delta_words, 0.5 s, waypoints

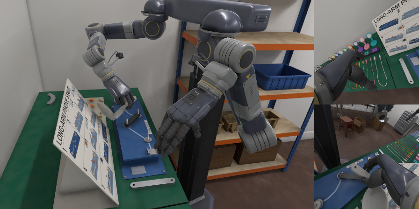R -102 461 859, 17 96 23, 75 3 -67, 18, tips 16 28 124, 25 61 125, 7 61 125, -10 43 56, -22 42 51. L 75 334 452, 0 100 0, 87 0 50, 96, tips 15 12 123, 21 -106 124, 4 -106 125, -13 -107 122, -28 -104 102. Base. Camera 613, 3 47 88, 100 -6 0

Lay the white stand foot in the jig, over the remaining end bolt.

R right 71 down 11 near 89 tipnear 15 ccw 33 tipleft 8 close 15t506534485i496484493m499483492r500500500l501499500 L right 1 near 1 B500500500
